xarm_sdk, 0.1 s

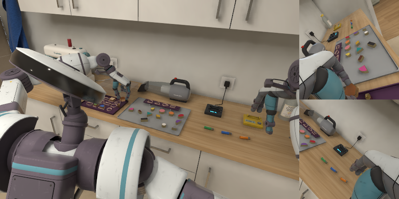R 384 -633 234, 0 0 -100, 100 0 0, 119, tips 21 -14 152, 30 130 154, 6 130 155. L 742 20 65, 1 -1 -100, -2 100 -1, 14, tips 21 -34 153, 23 -82 155, 9 -55 80. Base. Camera -274 -297 623, 87 13 -48, 16 -99 3
right.set_servo_cartesian([383.9, -632.9, 234.0, 179.9, 0.0, 90.0])
right.set_gripper_position(850)
right.move_thumb(21.3, -13.6, 151.9)
right.move_index(30.0, 129.6, 153.6)
right.move_middle(5.7, 130.2, 154.5)
left.set_servo_cartesian([741.6, 20.5, 64.7, -179.3, 0.5, -178.8])
left.set_gripper_position(102)
left.move_thumb(21.3, -33.5, 153.1)
left.move_index(23.3, -81.7, 154.8)
left.move_middle(9.0, -54.5, 79.9)
base.move(0.0, 0.0, 0.0)

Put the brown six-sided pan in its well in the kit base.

right.set_servo_cartesian([383.7, -633.3, 233.9, 180.0, 0.0, 90.0])
left.set_servo_cartesian([743.3, 86.6, 64.7, -179.5, 0.0, -172.6])
left.set_gripper_position(3)
left.move_thumb(23.4, -51.0, 148.9)
left.move_index(25.8, -64.9, 150.0)
left.move_middle(9.0, -55.0, 79.2)
base.move(0.0, -0.1, 0.0)
